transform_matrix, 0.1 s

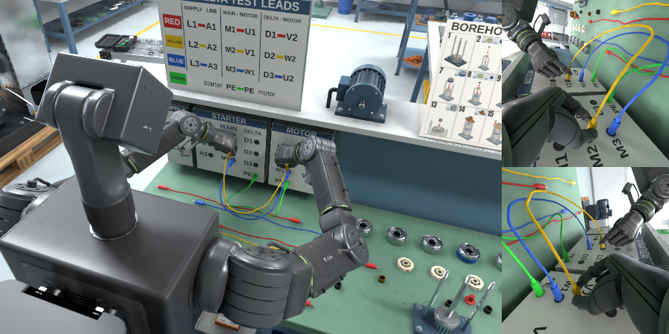R 688 -113 166, 64 2 -76, -3 100 0, 2, tips 15 28 105, 21 47 106, 6 38 53, -8 36 47, -19 35 43. L 684 74 166, 62 1 -78, -2 100 0, 2, tips 14 -29 104, 17 -48 106, 6 -38 53, -8 -36 48, -18 -35 43. Base. Camera -260 -311 889, 75 25 -61, 33 -94 2
right matrix: -0.764 -0.033 0.645 0.688 -0.027 0.999 0.020 -0.113 -0.645 -0.002 -0.764 0.166; gripper: 0.002; thumb: 0.015 0.028 0.105; index: 0.021 0.047 0.106; middle: 0.006 0.038 0.053; ring: -0.008 0.036 0.047; little: -0.019 0.035 0.043
left matrix: -0.781 -0.016 0.625 0.684 -0.010 1.000 0.013 0.074 -0.625 0.004 -0.781 0.166; gripper: 0.002; thumb: 0.014 -0.029 0.104; index: 0.017 -0.048 0.106; middle: 0.006 -0.038 0.053; ring: -0.008 -0.036 0.048; little: -0.018 -0.035 0.043
base: 0.000 0.000 0.000

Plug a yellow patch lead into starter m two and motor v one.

right matrix: -0.764 -0.035 0.644 0.688 -0.028 0.999 0.020 -0.113 -0.644 -0.003 -0.765 0.164; gripper: 0.000; thumb: 0.017 0.047 0.097; index: 0.017 0.029 0.097; ring: -0.008 0.036 0.048; little: -0.018 0.035 0.043
left matrix: -0.781 -0.017 0.624 0.685 -0.010 1.000 0.014 0.075 -0.625 0.004 -0.781 0.165; gripper: 0.000; thumb: 0.017 -0.047 0.098; index: 0.017 -0.031 0.099; middle: 0.006 -0.038 0.054; little: -0.018 -0.035 0.044
